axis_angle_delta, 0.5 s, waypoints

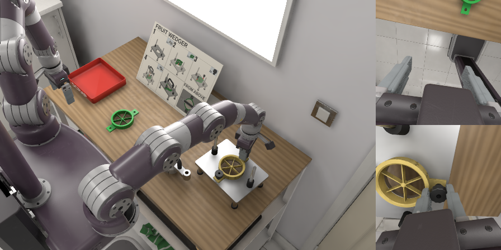R 609 -214 1014, 0 -1 -100, 97 24 0, 30. L 239 399 1155, 0 1 -100, 0 -100 -1, 94. Base. Camera -82 -601 2129, 44 45 -78, 71 -70 0

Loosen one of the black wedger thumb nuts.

right position: 0.0 -0.1 0.0; rotation: 0.00 0.00 1.00 59.2; gripper: 4.4
left position: 0.0 0.0 0.0
base: 0.0 0.0 0.0
